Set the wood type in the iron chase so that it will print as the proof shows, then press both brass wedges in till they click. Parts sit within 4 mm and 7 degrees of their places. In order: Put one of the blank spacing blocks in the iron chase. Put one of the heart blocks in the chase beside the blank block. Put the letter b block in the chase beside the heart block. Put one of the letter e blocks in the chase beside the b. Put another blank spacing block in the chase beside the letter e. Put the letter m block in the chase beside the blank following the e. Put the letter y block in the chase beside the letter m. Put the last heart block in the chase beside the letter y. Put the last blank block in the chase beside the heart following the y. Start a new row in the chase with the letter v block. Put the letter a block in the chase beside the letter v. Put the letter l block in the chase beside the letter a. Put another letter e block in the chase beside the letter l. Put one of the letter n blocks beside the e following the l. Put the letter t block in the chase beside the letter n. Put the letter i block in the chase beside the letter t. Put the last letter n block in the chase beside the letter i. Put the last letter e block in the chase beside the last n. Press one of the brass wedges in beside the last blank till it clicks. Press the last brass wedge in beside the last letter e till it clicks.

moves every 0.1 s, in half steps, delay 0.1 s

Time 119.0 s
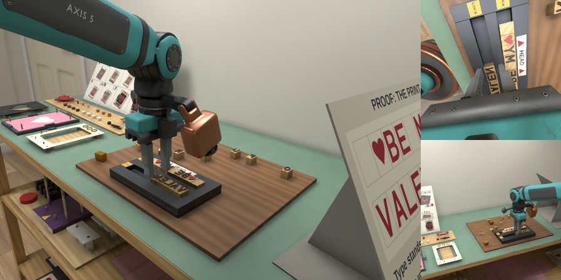C521 R476574392500600500566500575033

R548480626
R551488638
R554494641
R556496642
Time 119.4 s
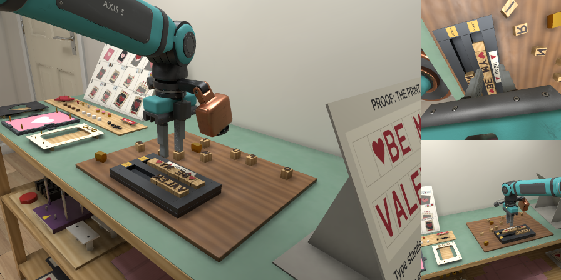C521 R482570408500600500566500575033

R556498642
R556500642
R553504643
R551510638500498500500
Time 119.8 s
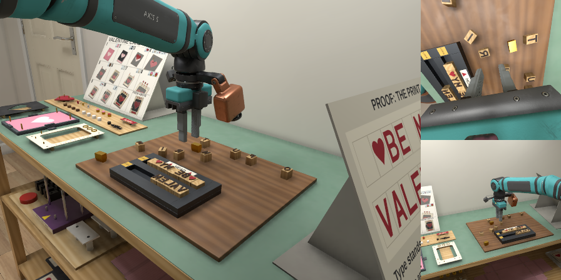C521 R491570430500600500566500575033

R544526615
R531538585
R519536550
R507522523503500499500
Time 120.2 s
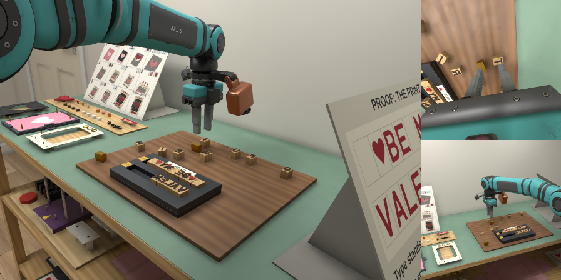C521 R498573449500600499565501576033

R503508508
hold
hold
R500512500
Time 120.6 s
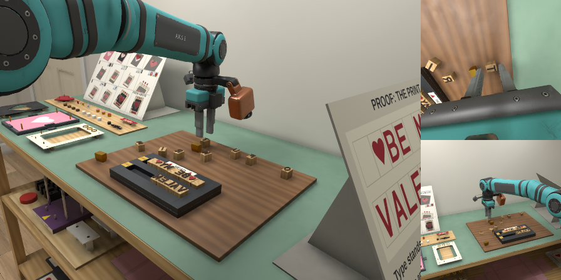C521 R499576452500600500565500576033

R499524497
R499532497
R499528497
R499518497
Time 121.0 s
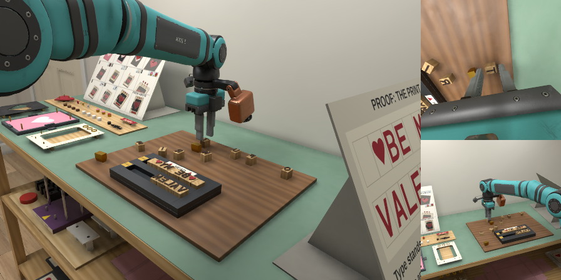C521 R499579452500600500565500576033

hold
hold
R498498499500502500467
hold
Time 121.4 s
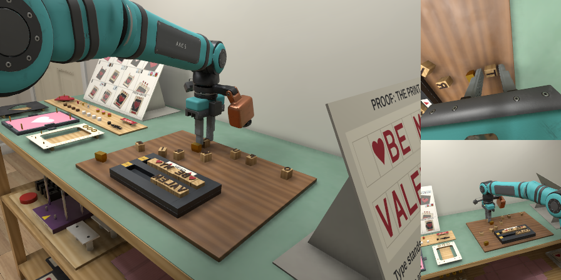C521 R499582452500600500565500576033

hold
R501498498500500500500
hold
hold
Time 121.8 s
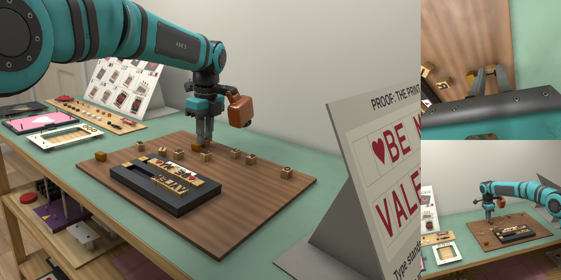C521 R499582452500600500566500576023

hold
R498496499
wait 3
R499474497
R498450495
R489428480
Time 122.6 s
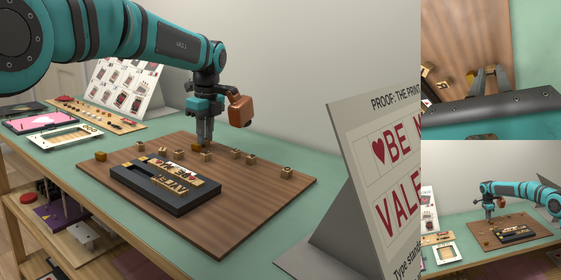C521 R499582452500600500565500576023

R480424458
R461434418
R442448381
R429466353
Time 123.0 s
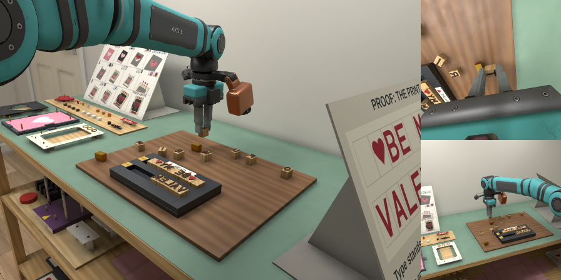C521 R497572447500600500565500576023

R421480341
R419492335
R419498335498502499500
R420502333
